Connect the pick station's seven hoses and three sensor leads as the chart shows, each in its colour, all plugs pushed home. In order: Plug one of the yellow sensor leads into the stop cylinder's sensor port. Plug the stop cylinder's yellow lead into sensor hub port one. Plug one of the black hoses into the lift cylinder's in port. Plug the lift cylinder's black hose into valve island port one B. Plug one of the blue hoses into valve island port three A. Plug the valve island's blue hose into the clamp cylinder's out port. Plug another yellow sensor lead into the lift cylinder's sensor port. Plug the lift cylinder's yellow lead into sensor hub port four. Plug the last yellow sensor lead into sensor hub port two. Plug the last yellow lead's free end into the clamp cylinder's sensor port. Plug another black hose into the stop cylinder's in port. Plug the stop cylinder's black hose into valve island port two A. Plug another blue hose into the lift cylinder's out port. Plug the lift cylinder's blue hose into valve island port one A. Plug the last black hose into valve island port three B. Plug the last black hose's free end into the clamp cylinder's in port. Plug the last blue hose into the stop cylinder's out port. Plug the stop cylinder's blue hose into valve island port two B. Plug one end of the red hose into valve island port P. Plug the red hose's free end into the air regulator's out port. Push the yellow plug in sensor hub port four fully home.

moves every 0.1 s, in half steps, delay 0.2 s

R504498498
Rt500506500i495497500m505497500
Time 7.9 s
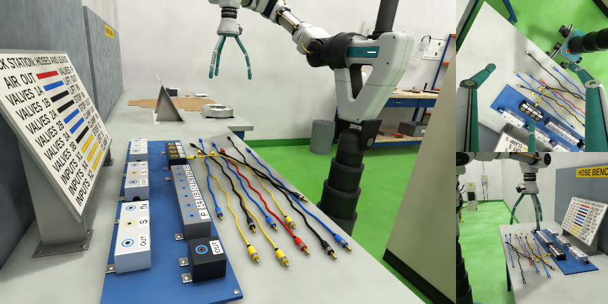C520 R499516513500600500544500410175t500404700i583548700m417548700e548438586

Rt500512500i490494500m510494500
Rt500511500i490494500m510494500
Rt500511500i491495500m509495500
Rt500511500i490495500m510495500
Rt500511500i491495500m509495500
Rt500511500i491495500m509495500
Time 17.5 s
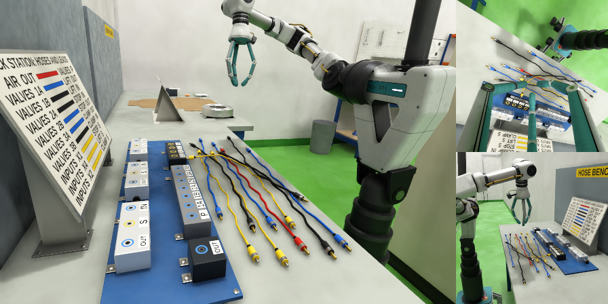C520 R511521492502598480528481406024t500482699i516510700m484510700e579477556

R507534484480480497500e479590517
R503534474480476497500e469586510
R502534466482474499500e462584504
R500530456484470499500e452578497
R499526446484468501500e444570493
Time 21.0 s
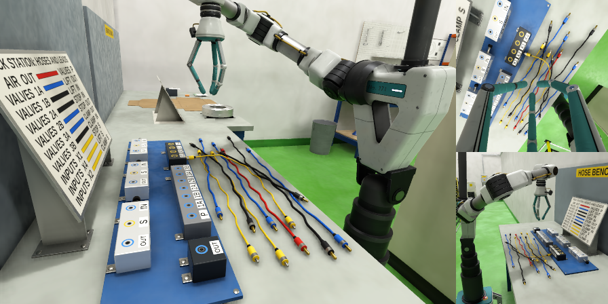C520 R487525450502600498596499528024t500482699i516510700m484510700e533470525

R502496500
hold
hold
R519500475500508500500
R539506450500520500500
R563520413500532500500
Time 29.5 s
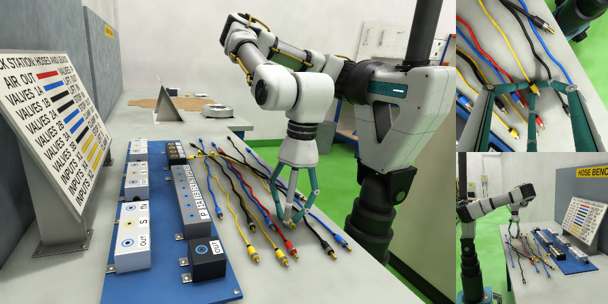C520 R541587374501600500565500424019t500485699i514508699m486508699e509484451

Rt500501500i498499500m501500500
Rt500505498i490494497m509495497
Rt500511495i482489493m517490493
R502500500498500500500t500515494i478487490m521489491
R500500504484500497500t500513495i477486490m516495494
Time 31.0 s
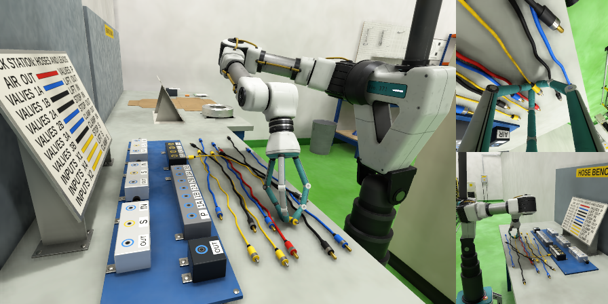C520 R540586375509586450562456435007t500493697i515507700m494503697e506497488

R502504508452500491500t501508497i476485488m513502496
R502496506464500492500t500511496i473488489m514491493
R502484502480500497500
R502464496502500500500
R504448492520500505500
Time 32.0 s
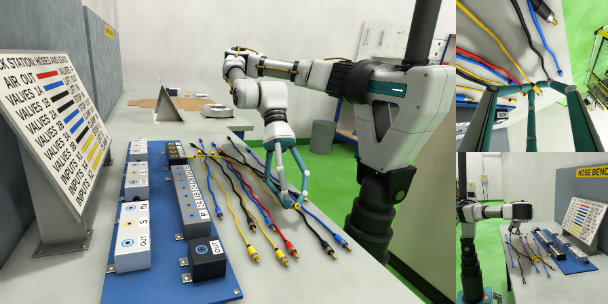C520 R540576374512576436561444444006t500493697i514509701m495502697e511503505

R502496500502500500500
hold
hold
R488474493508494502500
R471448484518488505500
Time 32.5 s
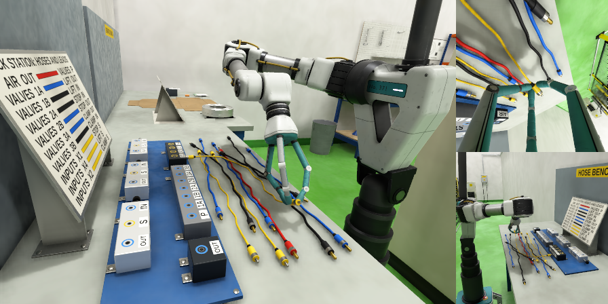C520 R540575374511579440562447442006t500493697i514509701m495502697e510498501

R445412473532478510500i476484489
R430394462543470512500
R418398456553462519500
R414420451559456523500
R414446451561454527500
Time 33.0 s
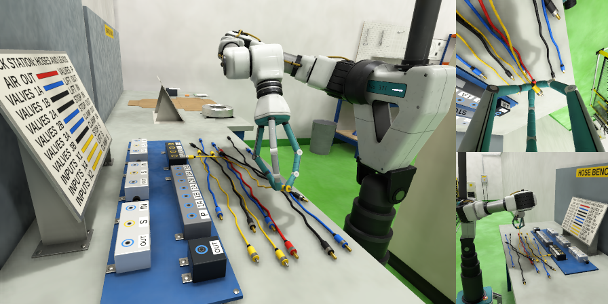C520 R531563372513589456571460442006t500493697i514508701m495501697e509490493

R416460451560454533500
R416470453558454537500
R418474456556454543500
R418480458552454547500
R418486460549454551500
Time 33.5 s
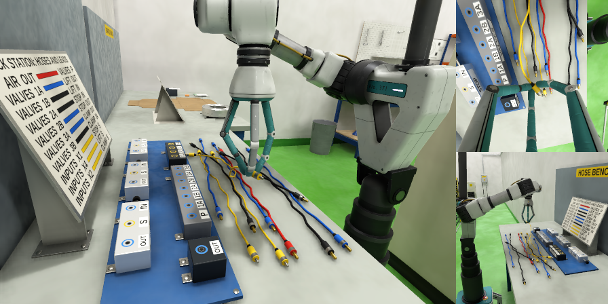C520 R512554366502600498591497459006t500493697i514508701m495501697e510476459

R418494462545454555500
R418500464543454558500
R420506468539454560500
R420508470535452562500e556484421
R417512472531452564500e547490436
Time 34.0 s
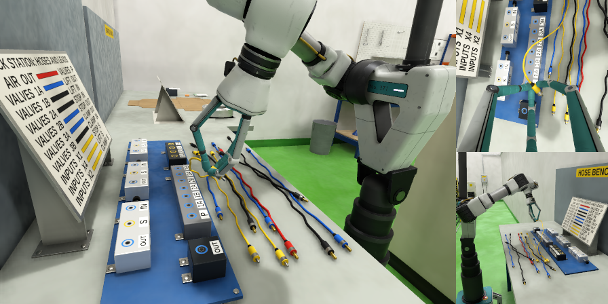C520 R495551360470592524594533491006t500493697i514508701m495501697e522470431

R411518471527452566500e529510449
R401536471523456561500t500512496i477484490m515495494e496550466
R392554468517460557500e471584476
R399570471512466545500e459600488
R415574475506474534500
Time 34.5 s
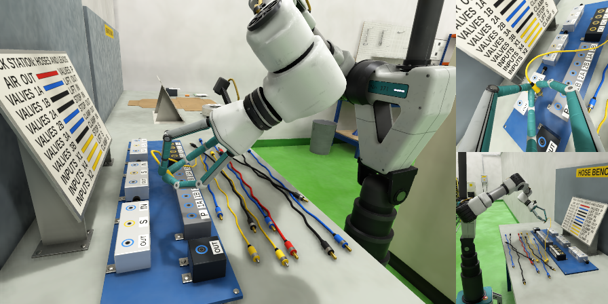C520 R473553354425561525566568532006t500493697i514508701m495501697e529469418

R445566485503484522500e470582496
R466556492501490514500e476572497
R484538495e480552505
hold
hold
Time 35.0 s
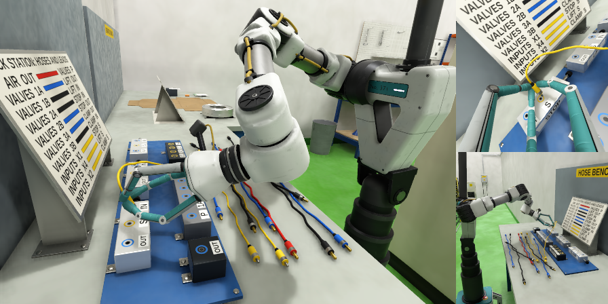C520 R457566350412545516547577543006t500493697i514508701m495502697e523486416

hold
hold
hold
R502498500492500504500
R502500498484500503500
R500502498478500505500
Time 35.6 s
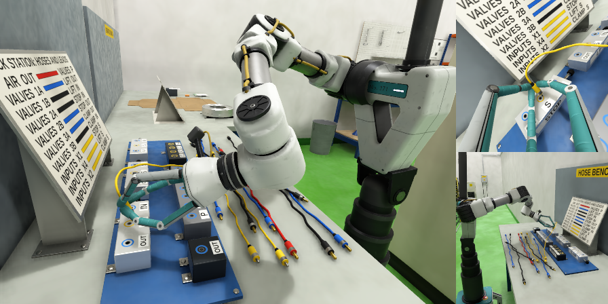C520 R457567350411544515546578544006t500493697i514508701m495502697e522490416

R500502498478500505500
R502506500482500503500
R502506500486500503500
R502506500
hold
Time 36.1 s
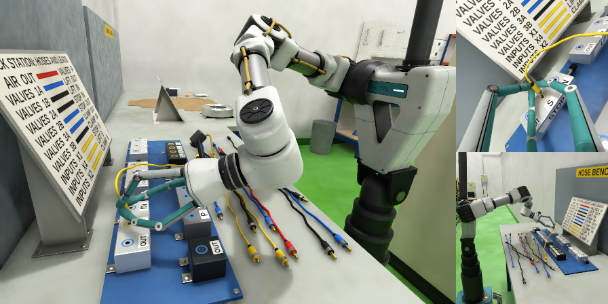C520 R456568349410543509543584533006t500493697i514508701m495502697e520490419

hold
hold
R502500498
R500502498
R500502496
R498502498
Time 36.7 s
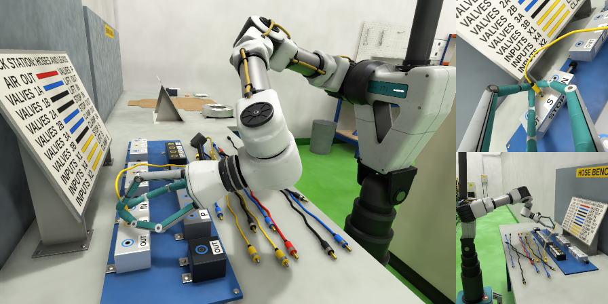C520 R456569349410542508543585531006t500493697i514508701m495502697e520490419

R500502498
R500502498
R504504498
R506504498
R510506499
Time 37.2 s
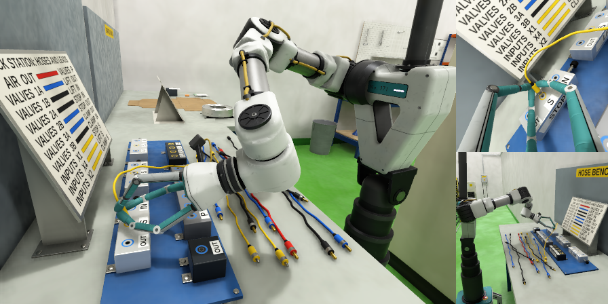C520 R455570349410542508543585531006t500493697i515508701m495501697e520491419

R510506499
R510506499t500513495m514497495
hold
hold
hold
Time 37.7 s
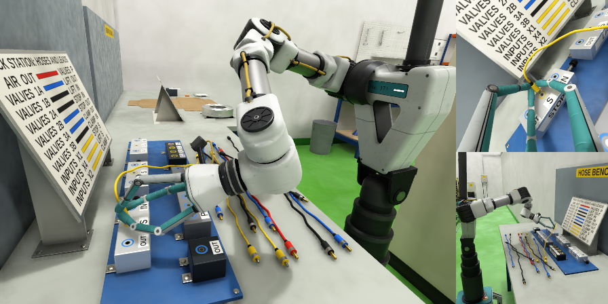C520 R456570349410542508542585530007t500491698i515506701m495500697e520491418

R510502499498498492500t500517493i475487489m515496494
R514502499497496484500i473486488m516496493
R518500501495496476500
R518500501495496474500m516495493
R514502501497496480500
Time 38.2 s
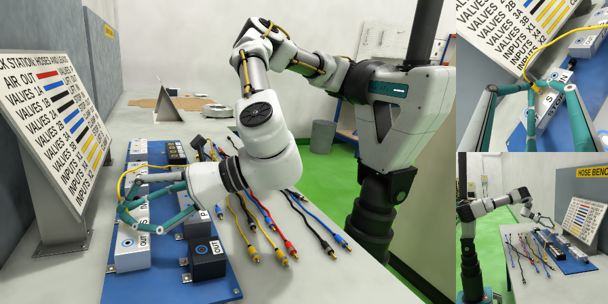C520 R457570348411546507545584530007t500492697i515506700m495500697e519491420

hold
hold
Ri472488488
hold
R506506500
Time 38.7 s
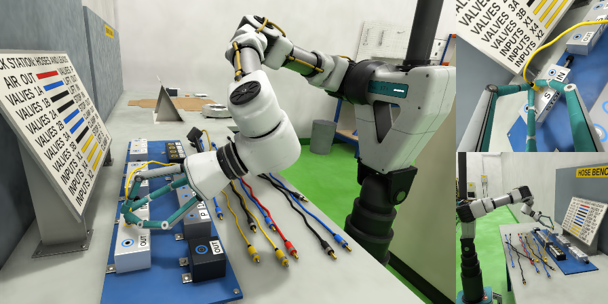C520 R459570348416554504552580529006t500492697i516505700m495500697e517489424

R506508500t500519492i467486485m519493491
R506510500t500520492m520492491
R508514500i466486485
R508516500t500520492
R508518500
R508520500
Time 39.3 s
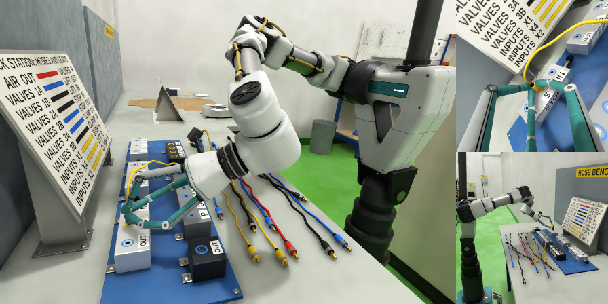C520 R459570348416554504552580529006t500492697i515506700m496500697e517489424

R506520500
R506520500
hold
Ri465488485
hold
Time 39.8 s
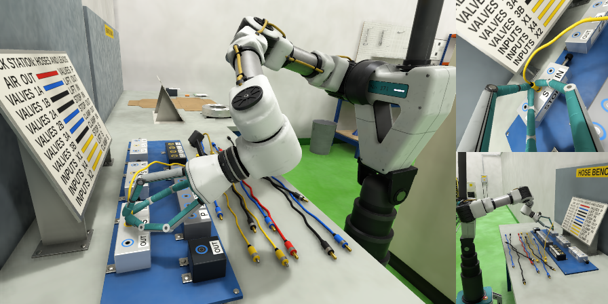C520 R459572348416554504552580529006t500492697i515505700m496499697e517490424

hold
Rt500522491i464488484m521492490
R506514500502500494500
R506516500i463488484
R506516500500500494500
hold
Rt500521492i465484483m523490488
R506516500
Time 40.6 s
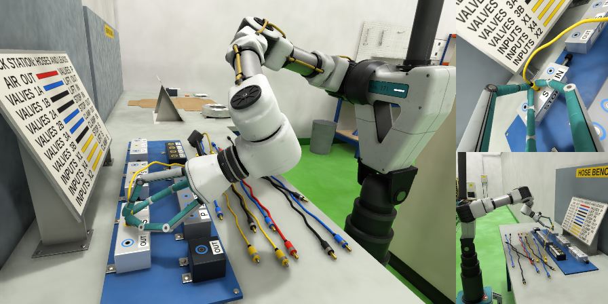C520 R459572348416554504553580530007t500491697i515505700m496499697e517490424

hold
hold
R506506500t500517494i472489489m517494492
R506496500t500506498i490496497m506498497
R508494500t500499500i501500500m500501500
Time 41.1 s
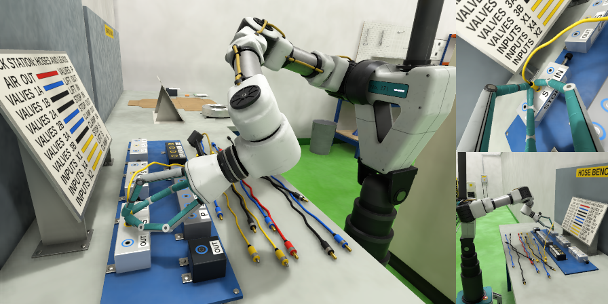C520 R459572348416555504553580529008t500490697i516503700m496498696e517490424

R510492501t500499500i501501500m499501500
R518486499t500499500i501501500m498501500
R528478500t500499500i501501500m497501500
R536466498t500494500i504504499m493504500
R542456500500498498500t500495501i500503499m493507502
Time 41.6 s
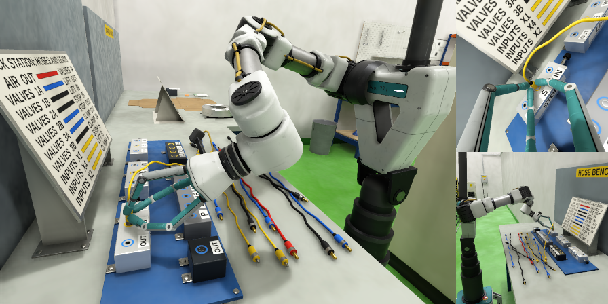C520 R461571349417556504554579530011t500488697i518504701m494499696e517489425

R533442514500492496500i498503499m494507502
R522434537502484492500t500500501m496505502
R510430579503466484500t500500501i498501500m497503501
R506434616505448474500e460430716
R506450647508434468500e465448771
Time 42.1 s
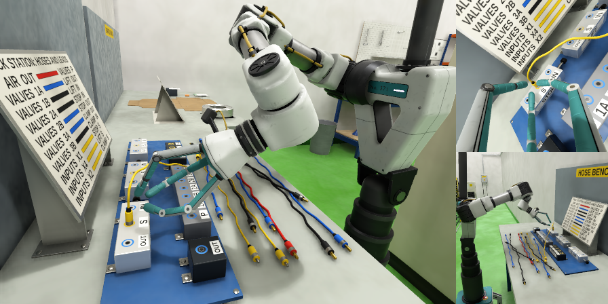C520 R467562351419558500555577533023t500482699i517508700m485507699e517482430

R509468663510426466500e484480792
R511484665514424467500e504516791
R509490663518422467500e525542772
R507490659520422469500e541562739
R506490655524422471500e551568705
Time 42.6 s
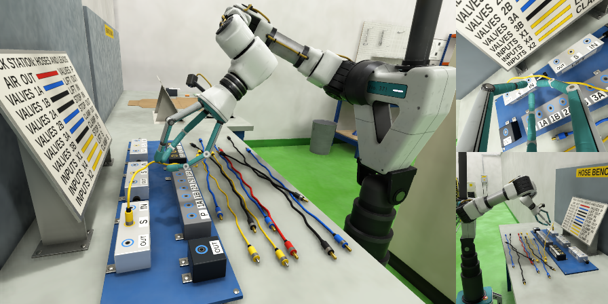C520 R470555379440574471548563562023t500482699i516509700m484508699e512473479

R504492652525422473500
R502494652527422475500
R504494650531422478500
R506496651533422482500
R508498647535422486500
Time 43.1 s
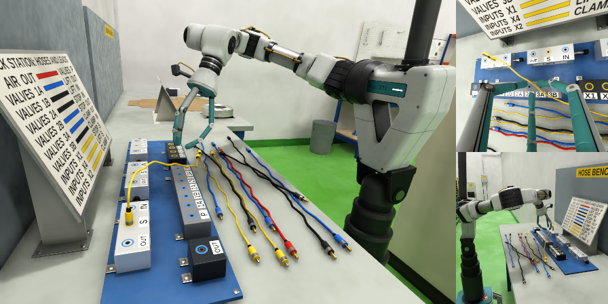C520 R473555410473589463517543589023t500482699i516509700m484508699e521485518

R510508647535424490500e526518539
R510528643536426494500e522512531
R511550637536428498500
R513566631536432500500
R511576627534436504500
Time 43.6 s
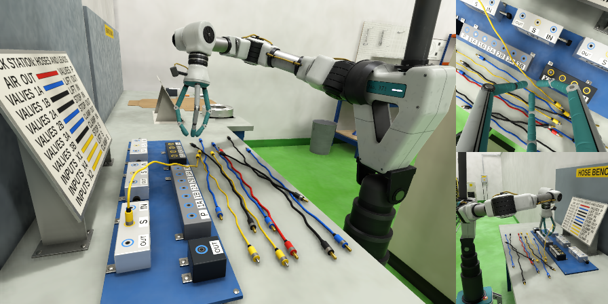C520 R476558441497597477471521593023t500482699i516509700m484508699e528491530

R512578609530444504500
R511576587524456505500
R509566557516470503500
R506552532510482503500
R505534514
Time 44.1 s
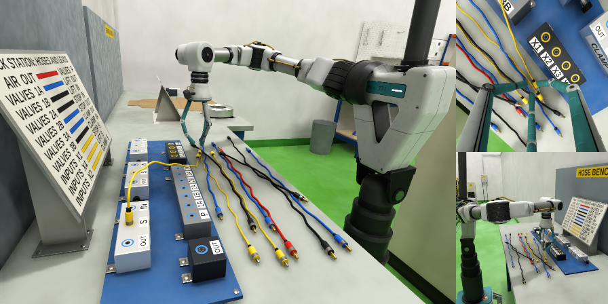C520 R478573465501600497436503577023t500482699i516509700m484508699e532496536

hold
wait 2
R502498498
hold
R500498502492502500500
R495498510480504497500
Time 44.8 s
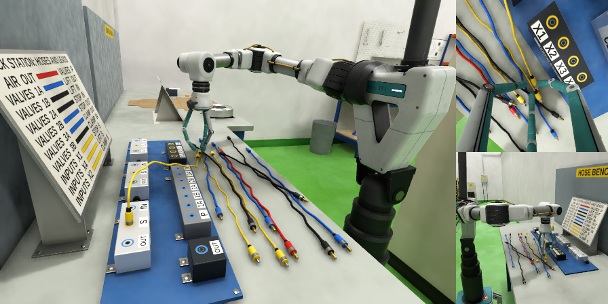C520 R479579468500600500432500574023t500482699i516509700m484508699e533499538

R491500520464506492500
R487502527451508489500
R482502531441508489500
R482502531437510489500
R482506531436510491500
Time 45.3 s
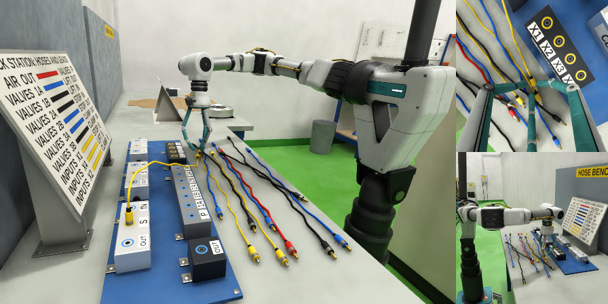C520 R478579469503599485434514574023t500482699i516509700m484508699e538503543

R482510531436512491500
R485516525448510493500
R489524517466508498500
R496524508
R500522500e498502500
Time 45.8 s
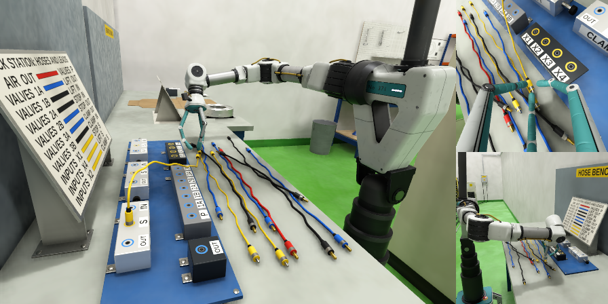C520 R474580473508583445441549565023t500482699i516509700m484508699e549511551

R508516498498500500500m499501501
R516508499
R526506501m497503502
R532504502m494504502
R536504502m492505502
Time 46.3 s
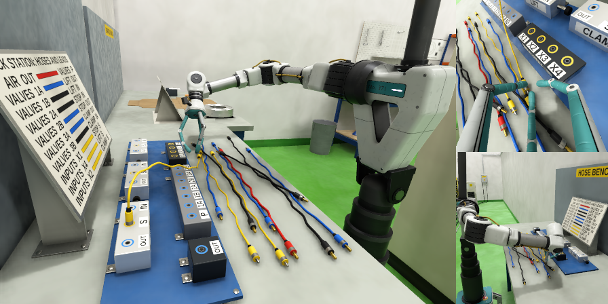C520 R474584473507579439442553562020t500482699i516509700m489506698e551512552

R536502502m490506503
R530498502m489506503
R520488501m488506504
R510478495506500500500m488507504
R503466486516500503500m489507503
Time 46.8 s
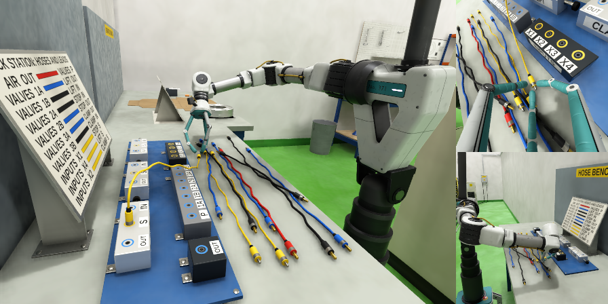C520 R479584474507579439442553562020t500482699i516509700m489507698e556513555

R499464476532500504500m492504501
R500470468548500507500m502499499
R498480460560500507500m506496498
R498488458566500508500m507496498e419452446
R496492460566500510500
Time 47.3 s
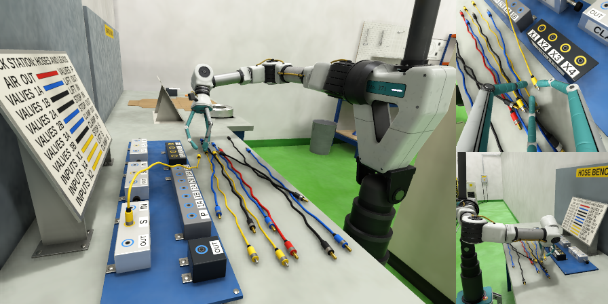C520 R480580472506586450442544569029t500482699i516509700m477513701e553511553

R498494464560500509500
R498494470548500507500
R501496478536500506500
R501496486524500503500
hold
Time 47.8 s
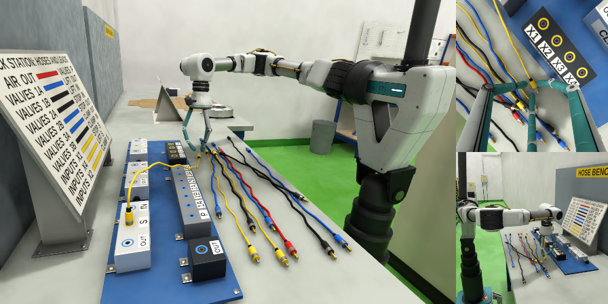C520 R479579467501599489440509580024t500482699i516509700m484509699e537501541

R502496496
hold
hold
R504506498
R508514498
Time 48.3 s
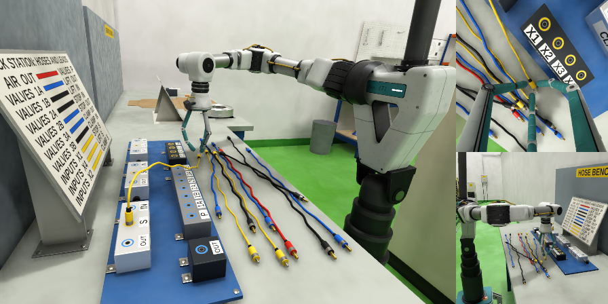C520 R478579466500600500440500580024t500482699i516509700m484509699e532499537

R508524500
R508528500
R506528500
R504526500
R504520498
